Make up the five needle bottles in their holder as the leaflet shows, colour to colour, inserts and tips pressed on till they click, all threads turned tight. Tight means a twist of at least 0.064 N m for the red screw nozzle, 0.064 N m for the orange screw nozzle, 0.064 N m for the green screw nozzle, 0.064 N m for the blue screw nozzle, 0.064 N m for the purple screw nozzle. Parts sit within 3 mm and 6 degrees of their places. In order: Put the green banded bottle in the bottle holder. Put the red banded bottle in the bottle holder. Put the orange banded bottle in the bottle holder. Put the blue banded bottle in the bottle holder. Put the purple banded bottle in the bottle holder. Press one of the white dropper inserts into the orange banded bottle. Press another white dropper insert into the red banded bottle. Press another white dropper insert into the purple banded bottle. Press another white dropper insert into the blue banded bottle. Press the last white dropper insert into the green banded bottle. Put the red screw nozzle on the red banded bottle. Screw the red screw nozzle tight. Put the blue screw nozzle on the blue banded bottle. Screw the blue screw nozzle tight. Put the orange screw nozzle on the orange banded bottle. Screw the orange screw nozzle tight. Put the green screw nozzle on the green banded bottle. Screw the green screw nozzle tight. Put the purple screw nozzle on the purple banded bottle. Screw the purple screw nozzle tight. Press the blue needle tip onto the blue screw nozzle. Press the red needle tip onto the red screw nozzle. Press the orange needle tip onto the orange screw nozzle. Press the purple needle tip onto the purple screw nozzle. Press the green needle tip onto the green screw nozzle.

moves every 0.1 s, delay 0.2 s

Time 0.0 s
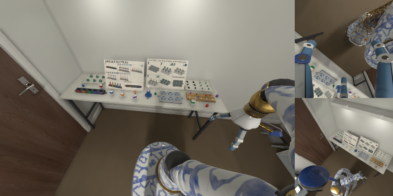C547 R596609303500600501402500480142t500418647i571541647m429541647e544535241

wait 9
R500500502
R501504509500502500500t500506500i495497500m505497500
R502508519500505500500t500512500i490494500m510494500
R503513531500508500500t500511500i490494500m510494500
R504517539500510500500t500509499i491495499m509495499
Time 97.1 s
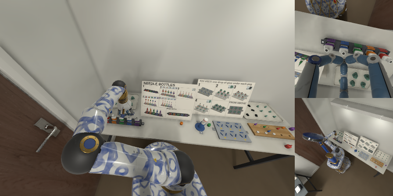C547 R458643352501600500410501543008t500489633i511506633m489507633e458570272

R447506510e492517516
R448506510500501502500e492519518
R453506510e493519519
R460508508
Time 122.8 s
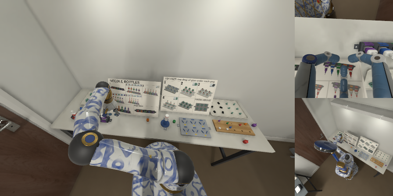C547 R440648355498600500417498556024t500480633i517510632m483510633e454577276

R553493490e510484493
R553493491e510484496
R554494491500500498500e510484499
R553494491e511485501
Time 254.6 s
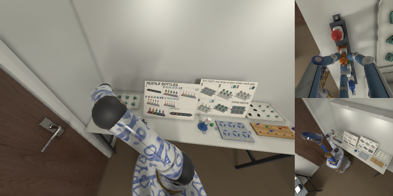C547 R439654358499600500583500556017t500483646i514507646m485508646e472557293

R500501499500555499500
R501502499500554499500
R500502500500554499500e485516488
R500502500500555499500
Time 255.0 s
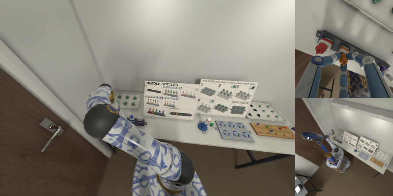C547 R439654358500600500597500475017t500483646i514507646m485508646e467561289

R500502499500554499500
R500502499500550500500i495498498m504497498e488515491
R500502500500531500500t500502499i498499499m502499499
R500502500500511499500t500499500i501500500m499500500
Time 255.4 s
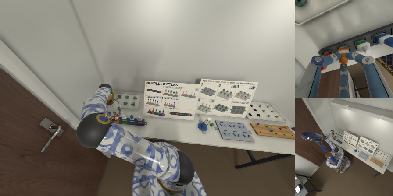C547 R439654358499600500539501408017t500483646i514507646m485508646e460569283

Rt500498500i501501500m499500500
Rt500498500i501501500m498501500
Rt500497500i502501500m498501500
Rt500498500m498501500
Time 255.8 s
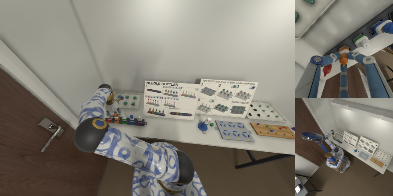C547 R439654358500600501529501404020t500482646i515508646m484509646e459570283

Ri502502500m499500500
Rt500499500i502502500m499501500
hold
hold
Rm499501501
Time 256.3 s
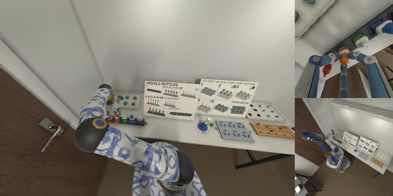C547 R439654358500600500530500405025t500479646i518510646m482510646e459570283

Rt500499501
R500499500500496500500
R500499500500477500500
R500500500500456501500
R500500500500448501500
R501499500500447500500
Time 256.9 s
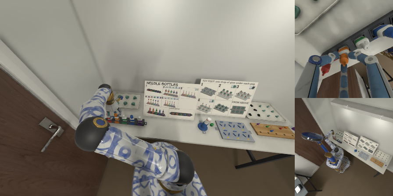C547 R439654358500600500545500410028t500478647i518511646m481511647e460569284

R500499500500446500500e509490507
R500499500500446501500
R500500500500446501500
R501500500500446500500
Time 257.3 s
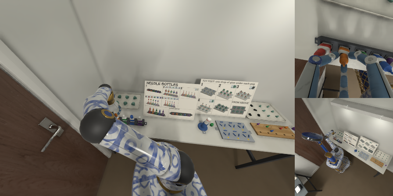C547 R439654358500600501596500471028t500478647i518511646m481511647e464563287

R500499500500446500500
R500499500499446501500e510493509
R500499500499446501500
R500500500500446500500
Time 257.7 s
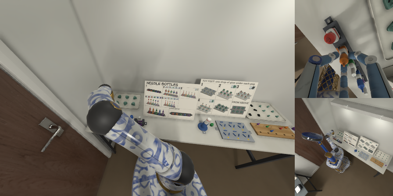C547 R439654358500600501585499552028t500478647i518511646m481511647e470559291

R501499500500447500500
R501499500499447501500
R500500500499446501500
R500500500500446501500
